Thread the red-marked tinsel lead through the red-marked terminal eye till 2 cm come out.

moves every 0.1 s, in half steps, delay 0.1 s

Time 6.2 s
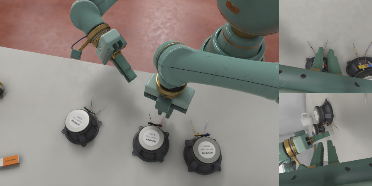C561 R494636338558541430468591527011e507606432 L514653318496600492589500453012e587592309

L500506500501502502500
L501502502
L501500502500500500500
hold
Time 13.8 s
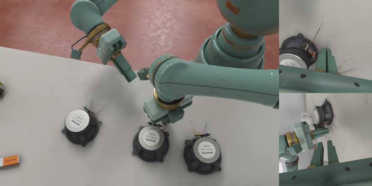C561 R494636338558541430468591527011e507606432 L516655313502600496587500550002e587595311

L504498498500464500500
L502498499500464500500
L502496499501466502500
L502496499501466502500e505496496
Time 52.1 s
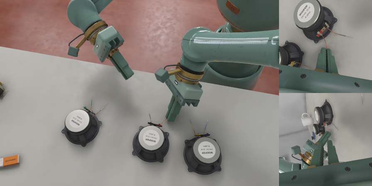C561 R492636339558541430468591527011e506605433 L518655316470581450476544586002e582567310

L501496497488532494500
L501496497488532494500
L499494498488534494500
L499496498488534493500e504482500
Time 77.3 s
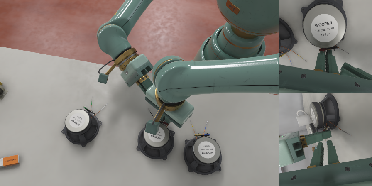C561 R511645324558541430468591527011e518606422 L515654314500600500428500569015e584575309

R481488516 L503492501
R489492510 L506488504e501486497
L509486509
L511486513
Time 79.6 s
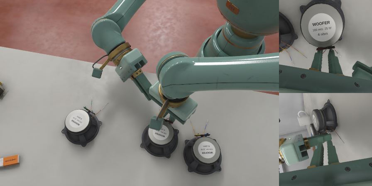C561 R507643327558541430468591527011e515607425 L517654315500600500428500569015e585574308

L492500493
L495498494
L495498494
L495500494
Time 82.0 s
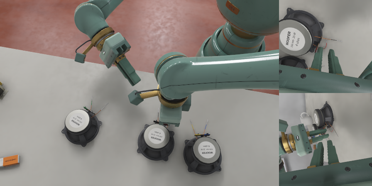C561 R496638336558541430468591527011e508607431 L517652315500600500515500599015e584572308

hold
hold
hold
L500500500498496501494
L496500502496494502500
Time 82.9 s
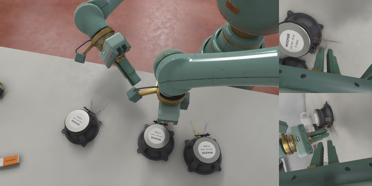C561 R496638336558541430468591527011e508607431 L515653315499600496512504599008e583571309

L498508501498498501500
L498510501498498501500
L497510499498496501500
L497508499
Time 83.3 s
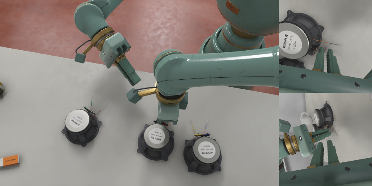C561 R496638336558541430468591527011e508607431 L515655315498600494510506599008e582573310

L500508500
L500510500
L500508500
L500506500
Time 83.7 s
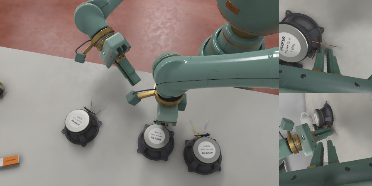C561 R496638336558541430468591527011e508607431 L514657315498600494508506599008e581574310

L500504500
hold
L500502500
hold
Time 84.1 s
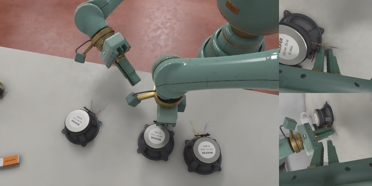C561 R496638336558541430468591527011e508607431 L514659315498600494508506599008e581575310

L501498502
hold
hold
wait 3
L500500500504500498500
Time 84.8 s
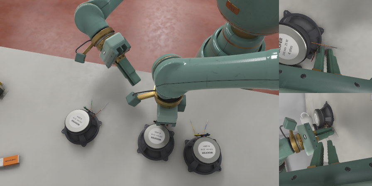C561 R496638336558541430468591527011e508607431 L514658315498600494508506599008e581575310

L500500500510498497503
L500500500509500500503
L500500500503500501496
hold
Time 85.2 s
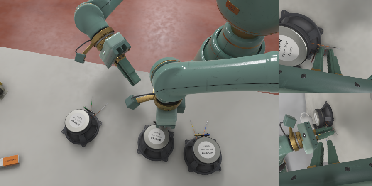C561 R496638336558541430468591527011e508607431 L514659315499600498508502600011e581576310

hold
L501500502500500500497
hold
L501500502500500500506
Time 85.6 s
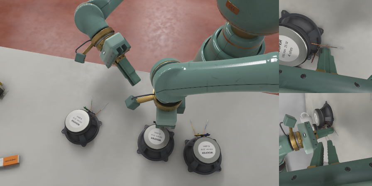C561 R496638336558541430468591527011e508607431 L514659315499600498508502600000e581576310

hold
hold
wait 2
L504498500500502500500
L505498497502502499500
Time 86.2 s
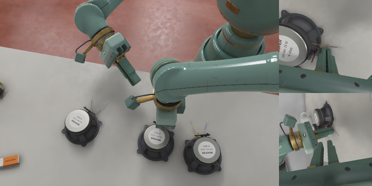C561 R496638336558541430468591527011e508607431 L514659315499600498508502600002e581576310

L509498496502504499500
L509498496502506499500
L508496498499514498500
L504494500499524498500
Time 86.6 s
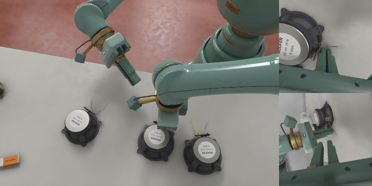C561 R496638336558541430468591527011e508607431 L516659314500600500512501599002e582576310

L502494504500530500500
L502494504500534500500
L503494505500536500500
L501494506500536500500
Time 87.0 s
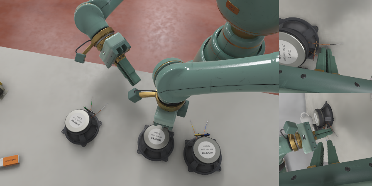C561 R496638336558541430468591527011e508607431 L516658315500600499535501594002e582574310

L499494507500534500500
L499494507500534500500
L500496504500536500500
L500496504501536502500
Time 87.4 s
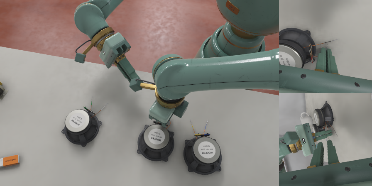C561 R496638336558541430468591527011e508607431 L516657316500600499559501581002e582573310

L498496505501534502500
L498496505500534500500
L496498506500534500500
L498498505500534500500
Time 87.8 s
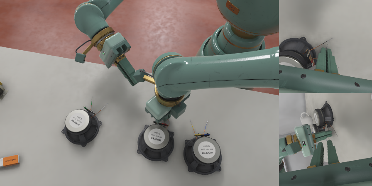C561 R496638336558541430468591527011e508607431 L515656317500600499578501562002e582573310

L498498505500536500500
L498498505500536500500
L497498504500536500500
L497498504500534500500
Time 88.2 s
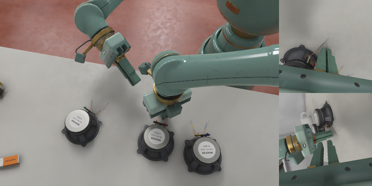C561 R496638336558541430468591527011e508607431 L515656318500600499592500539002e581572311

L497498504500534500500
L499498503500534500500
L498498501500534500500
L498498501500536500500
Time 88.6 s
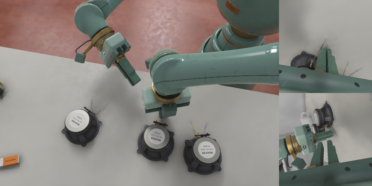C561 R496638336558541430468591527011e508607431 L514656319500600499599500514002e580572311

L498500501500536500500
L499500503500534500500
L499498503500534500500
L496498502501534502500
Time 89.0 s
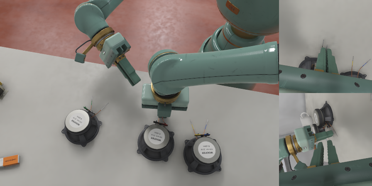C561 R496638336558541430468591527011e508607431 L513656319500600499599499487002e579572312

L497498499500534500500
L497500499500536500500
L497498499500534500500
L498498501500534500500
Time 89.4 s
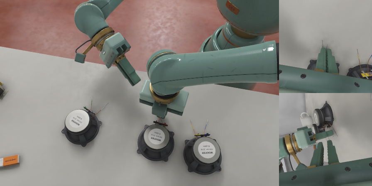C561 R496638336558541430468591527011e508607431 L512656319500600499592500461002e579571312

L497498499500534500500
L499500498500534500500
L499500498500530500500
L499498498500522500500
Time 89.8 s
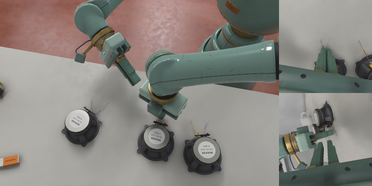C561 R496638336558541430468591527011e508607431 L512656318500600499579499439002e578571313

L500498500500512500500
hold
hold
L505498502500488500500
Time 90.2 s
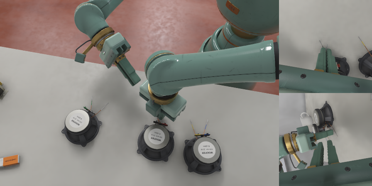C561 R496638336558541430468591527011e508607431 L512656318500600499574499433002e578571313

L508500503500478500500
L512500501500470500500
L514500502500466500500
L515502499500464500500
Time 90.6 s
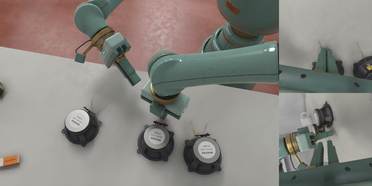C561 R496638336558541430468591527011e508607431 L514656318500600499585499447002e579571312

L517504498500464500500
L518506496500466500500
L516508497500468500500
L512508497500478500500
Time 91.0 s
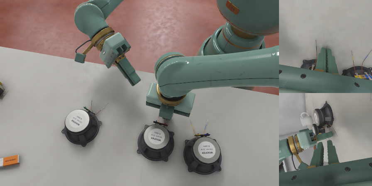C561 R496638336558541430468591527011e508607431 L517657318500600499596500471002e582571310

L506506499500488500510
hold
hold
hold
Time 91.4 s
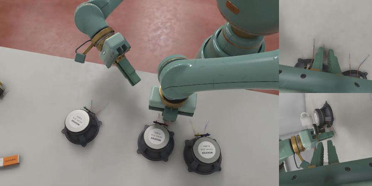C561 R496638336558541430468591527011e508607431 L518658317500600499598500479012e583572309

hold
L500494500498500501500
L501490502494500501500
L502490504486500502500
L501494506476500505500
L501494506474500506500
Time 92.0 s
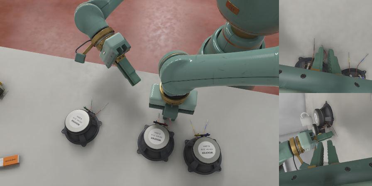C561 R496638336558541430468591527011e508607431 L518657317499600494598500479012e583570309

L502496504479500503500
L501496502487500502500
hold
hold
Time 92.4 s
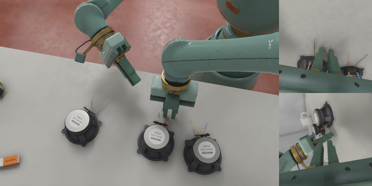C561 R496638336558541430468591527011e508607431 L518656318496598479598500479012e581567311

hold
L502500499504488500500
L501500497507476501500
L501502497510470502500
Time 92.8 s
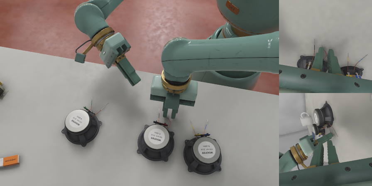C561 R496638336558541430468591527011e508607431 L518656318497598480598500482012e581567311

L501502497512466501500
L501500497512464501500
L501500497512464501500
L501502497512466501500
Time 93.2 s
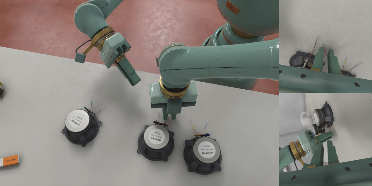C561 R496638336558541430468591527011e508607431 L518657317500599487600501507012e582570310

L498500496510466502500
L499502498510468502500
L499502498510474502500
L501504497508484503500
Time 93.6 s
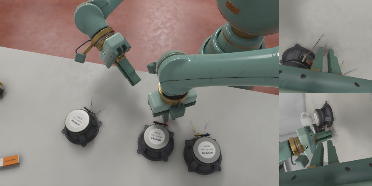C561 R496638336558541430468591527011e508607431 L518657317501600496595501533012e583573309

L502506499505494502500
L501504502
L501502502
hold
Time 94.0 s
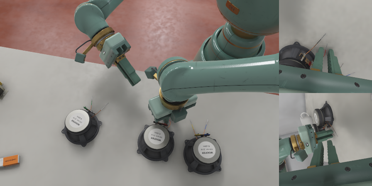C561 R496638336558541430468591527011e508607431 L518659316500600500592500540012e584574309

L500500500500500500497
hold
L500500500500500500497
hold
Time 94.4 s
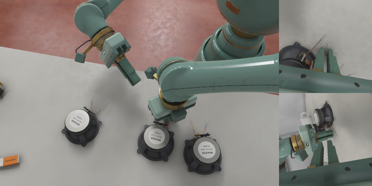C561 R496638336558541430468591527011e508607431 L518659316500600500592500540008e584574309

hold
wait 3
L501500502500500500507
hold
hold
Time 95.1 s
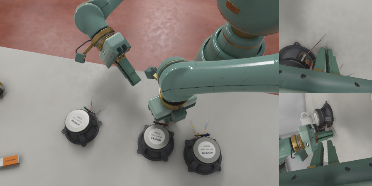C561 R496638336558541430468591527011e508607431 L518659317500600500592500540008e584574309

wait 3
L499500503500500500497
hold
hold
L501500502
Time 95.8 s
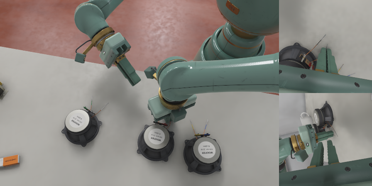C561 R496638336558541430468591527011e508607431 L518659317500600500592500540001e584574309

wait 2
L501498502500510500496
L504496503500520500500
L503494501500526500500
L503494501500530500500
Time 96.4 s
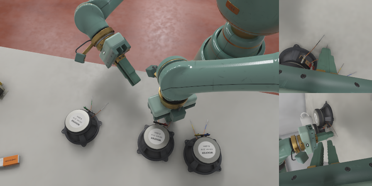C561 R496638336558541430468591527011e508607431 L518659317500600500595500533000e584574309

L502494504500532500500
L500494504500534500500
L497494504500534500500
L497496504500532500500
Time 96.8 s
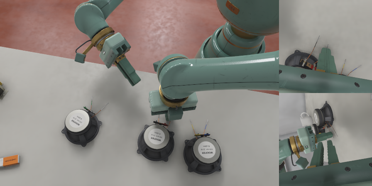C561 R496638336558541430468591527011e508607431 L518657317500600500600500509000e584573309

L497498504500532500500
L497498504500534500500
L495498504500534500500
L495498504500534500500
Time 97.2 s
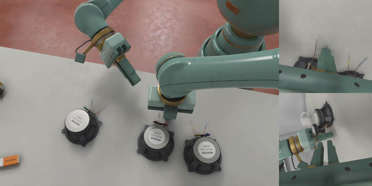C561 R496638336558541430468591527011e508607431 L517657318501600500599499483000e583572309

L496496502500534500500
L496496502501532502500
L496496502501532502500
L496496502500532500500
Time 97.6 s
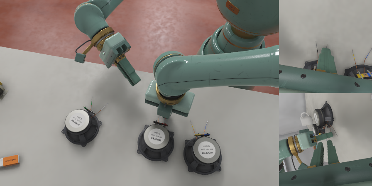C561 R496638336558541430468591527011e508607431 L516657319500600500591500459000e582572310

L496496500500534500500
L496496500500534500500
L496496500500532500500
L496494500500534500500
